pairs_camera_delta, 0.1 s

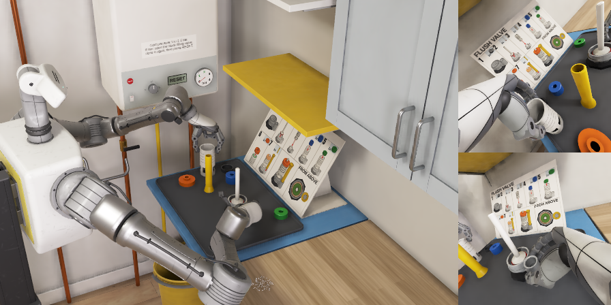R 33 191 1969, -35 13 93, 90 -22 38, 31, tips 15 26 135, 25 74 136, 6 73 136, -11 43 72. L -79 -13 2201, 0 86 51, -100 5 -8, 53, tips 13 -15 134, 26 -85 136, 7 -83 135, -11 -43 71. Base. Camera 1224, 0 -86 -51

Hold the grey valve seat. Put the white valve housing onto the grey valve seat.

R: position x=+0 y=+0 z=+0 grip=-4 thumb thumb_x=+0 thumb_y=+1 thumb_z=-1 index index_x=+0 index_y=-4 index_z=-1 middle middle_x=+0 middle_y=-4 middle_z=+0 ring ring_x=+0 ring_y=+0 ring_z=+0 | L: position x=+0 y=-1 z=-1 grip=-17 thumb thumb_x=+0 thumb_y=-1 thumb_z=+0 index index_x=+0 index_y=+4 index_z=+0 middle middle_x=+0 middle_y=+2 middle_z=+0 ring ring_x=+0 ring_y=+0 ring_z=+0 | base forward=+0 left=+0 turn_left=+0.0
